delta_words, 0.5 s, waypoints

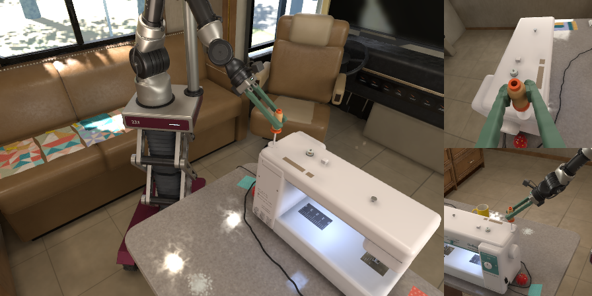R 177 460 724, 68 63 -38, -48 -1 -87, 22. Camera 869, 1 62 79, 100 -1 0

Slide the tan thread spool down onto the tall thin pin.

R left 1 down 12 close 3
